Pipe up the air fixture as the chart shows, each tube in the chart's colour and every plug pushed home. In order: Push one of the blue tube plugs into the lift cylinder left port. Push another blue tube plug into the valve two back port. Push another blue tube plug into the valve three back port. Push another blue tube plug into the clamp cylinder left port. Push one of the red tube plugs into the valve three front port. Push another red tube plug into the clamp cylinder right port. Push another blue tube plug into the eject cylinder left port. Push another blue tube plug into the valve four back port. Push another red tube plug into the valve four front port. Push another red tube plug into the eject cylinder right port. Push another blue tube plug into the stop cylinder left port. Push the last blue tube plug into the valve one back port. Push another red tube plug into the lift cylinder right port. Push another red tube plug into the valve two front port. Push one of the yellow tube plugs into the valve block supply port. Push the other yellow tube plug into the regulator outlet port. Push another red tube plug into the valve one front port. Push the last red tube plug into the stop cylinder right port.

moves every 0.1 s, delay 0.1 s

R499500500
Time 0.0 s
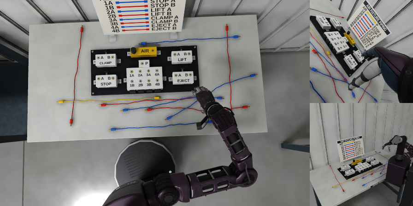C584 R544739278500600500463500593081t513490603i518589604m503590605r489590602l476588586e582725205

Rm500499500
Ri498500500m500484499r500491501l500498501
Ri496500500m500463488r500464495l502480506
Ri496500500m501453468r502447473l505455497
Ri497500500m502466463r502458456l506449473
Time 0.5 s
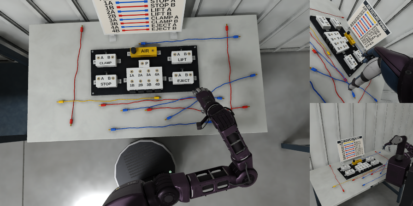C584 R544739278500600500463500593068t513490603i514589604m504551592r489552595l478564591e582725205

Rr502481463l503469461
Rl502491469
Rm500499495l500500489
Rm500500496r500501496l501500496
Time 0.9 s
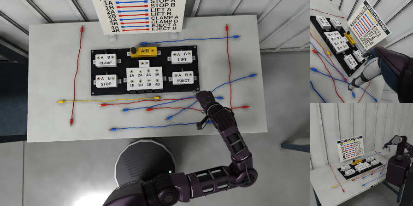C584 R544739278500600500463500593061t513489603i513589604m505536565r491533558l482532552e582725205

Rr500501497 B502503497
Rr500500499 B509511488
R497499500r500500499 B518522475
B527532463
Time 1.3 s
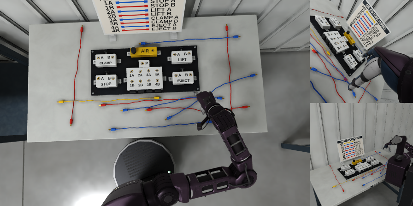C584 R544739276499600500467500594061t513489603i513589604m505537563r492533556l482532551e578725203

B534540454
B539545448
B542547444
B543548443
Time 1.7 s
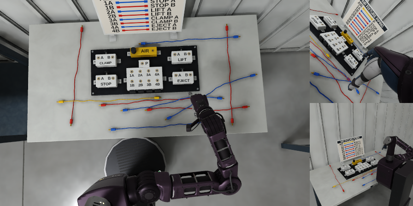C584 R536738274500600500480500598061t513489603i513589604m505537563r492534555l482532550e561725196

B541546446
B535540453
B528533461
B520524472
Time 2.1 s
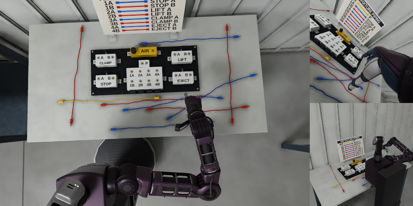C584 R531739273500600500494500600061t513489603i513589604m505537563r492534555l482532550e544725191

B510513486
hold
hold
hold
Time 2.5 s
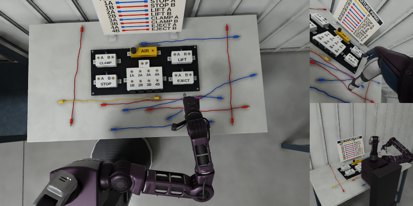C584 R530739273500600500497500600061t513489603i513589604m505537563r492534555l482532550e541725191

hold
hold
hold
hold
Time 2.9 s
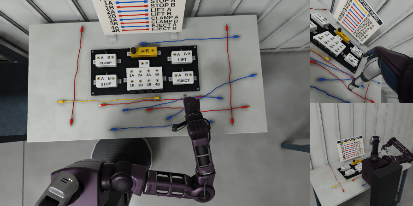C584 R530739273500600500497500600061t513489603i513589604m505537563r492534555l482532550e541725191

R500501500t500501500i500499500
R504507498500500497500t500512501i500489501
R509516495500500493500t500514501i500485501e497513492
R516529491501499487500t500514501i500485501e494522486
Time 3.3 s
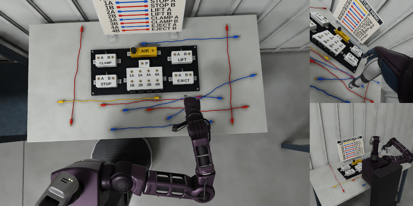C584 R532741272503600500497500600046t513499604i513578605m505537563r492534555l482532550e541726189

R522540489501499483500t500512500i500487500
R527548486501499480500t500513500i500488500e489524472
R529551485501499478500t500512500i500488500e486527471
R531552484501499477500t500510500i500495500e481537473
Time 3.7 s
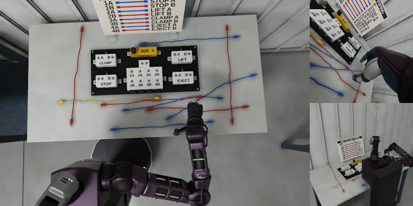C584 R543758267528596501495500600023t513514605i513562605m505537563r492534555l482532550e537736180

R530552485502499478500i500495500e476544477
R531553485502500478500t501507498i501489498m500500499l500501499e472547479
R531555486501500477500t500502500i500498500m501500500e470545481
R531555486501500477500t500512497i501489497m500500499r500500499e470538483
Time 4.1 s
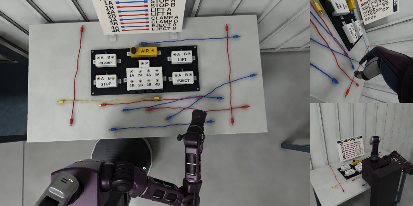C584 R556778261554584503495500600010t513523604i514554605m505536562r492534555l482533550e527752172

R529556487501499478500t499498501i499504501m500500501r500500501
R525554490501499484500r500500501l500500501
R521550493501499491500
R514539497
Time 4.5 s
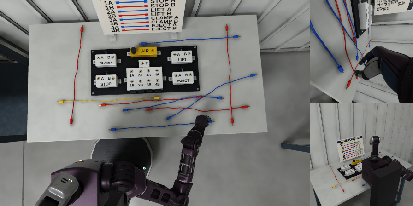C584 R566798257570571505493500600013t512522605i513557605m505536563r492534556l482533550e518763169

R509528499500500499500
R503515500
R501506500
hold
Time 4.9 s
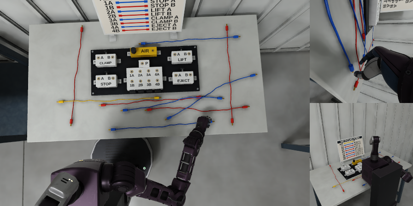C584 R568806256571570505493500600014t512521605i513557606m505536563r492534556l482533550e516766170

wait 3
R499499501
hold
hold
R500505502
R502510502500500499500
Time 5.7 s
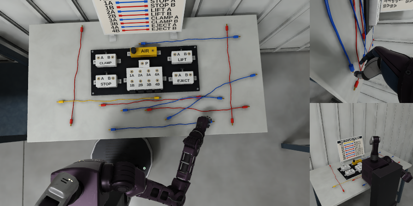C584 R569806257571570505493500600014t512521605i513557606m505536563r492534556l482533550e516766170

R503513502
R503512501
R502511501
R502509501
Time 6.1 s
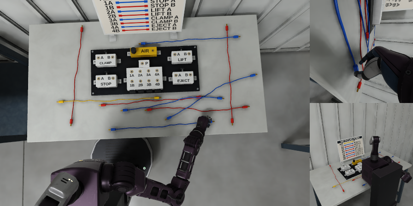C584 R570811257571570505493500600014t512521605i513557606m505536563r492534556l482533550e516768172

hold
R499502501
hold
hold
hold
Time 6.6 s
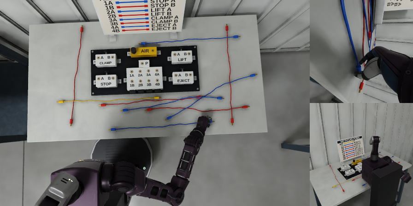C584 R570812257572570505493500600014t512521605i513557606m505536563r492534556l482533550e515768172

Rt500507500i500494500
hold
Rt500507500i500494500
Rt501506500i501494500
Rt500502500i501494500
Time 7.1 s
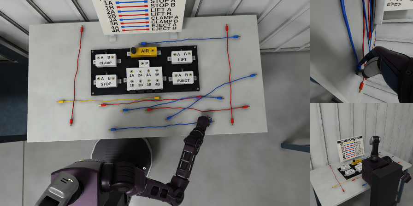C584 R570812257571570505493500600004t512527605i513552606m505536563r492534556l482533550e515768172

Rt501506498i501493498m500500499r500500499l500500499
Rt501513495i502488495m500500497r500500498l500500498
Rt502518493i503484493r500500497
Rm500500497l501500498
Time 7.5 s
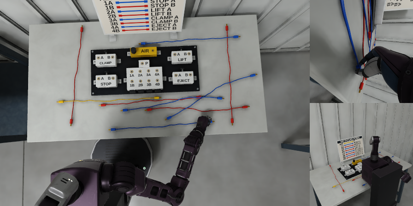C584 R570812257571570505493500600002t512528605i513550606m505537561r492534554l482533549e515768172

Rt502517494i503483493m500500497r500500498l501500498
R499500500r500500498
Rm500500497r500500498l500500498
hold
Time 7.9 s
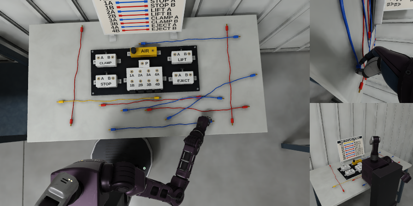C584 R570812257572570505493500600002t512529604i515550606m505537558r492533552l482533547e515768172

R499499501t503520492i501480491m500500497r500500498l500500498
R498492503t504524489i502476488r500500498
R496482506t505525489i502475488m500500498r500500498l500501498
R494470512501501503500t507524489i500475487m500501498r500501498
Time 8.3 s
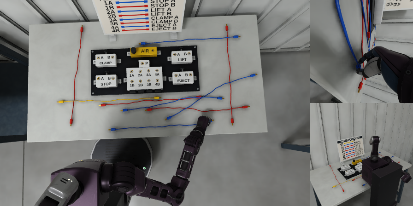C584 R570810258571570505493500600000t510530604i517549606m505537554r492533549l482533545e516767172

R491463518503504508500
R486458530505507517500
R482458541507510523500
R479460549509512527500
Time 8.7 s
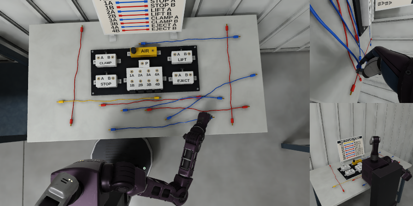C584 R566797266561579504500495600002t512530604i514550606m505538553r492534548l482534544e523764179

R477465553509513528500
R476470555509513527500
R475476556509512527500
R474482557509512527500
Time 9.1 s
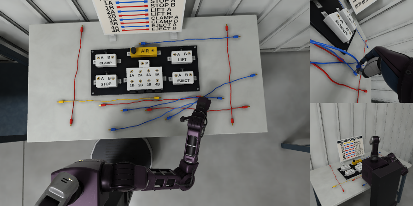C584 R557785286531595507520487597002t512530604i514550606m505538553r492534548l482534544e529762199

R474488558509512528500t506525489i504475488r500501499l500501499
R474493559510513528500
R473497560510513528500
R472499559510512527500
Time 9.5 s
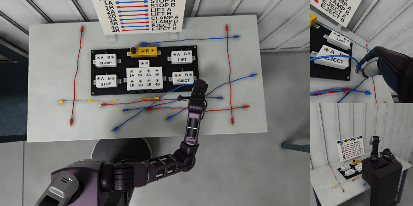C584 R547781308496599516541487590002t514529604i513550606m505538553r492535547l482535543e526763220

R472500559510512527500
R471500559510513527500
R471501559510513527500
R473505555510512525500
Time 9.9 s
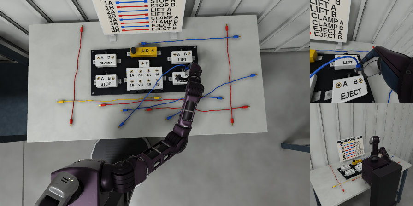C584 R536780331466589530559495581002t515529604i513550605m505538553r492535547l482535543e516764240

R475510549509511523500
R480517538506507515500
R486522526503504507500
R492525513
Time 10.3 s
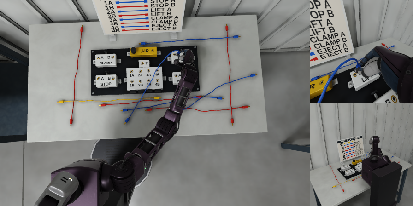C584 R527783349448574543568505573002t515529604i513550605m505538553r492535547l482535543e507762252

R495524505t502525489r499501500
R498516500
hold
hold
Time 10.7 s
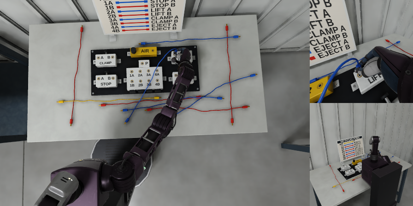C584 R526791352448574544569505573002t515529604i513550605m505538553r491536547l482535543e505762254

hold
Rt501525489
hold
R499499498
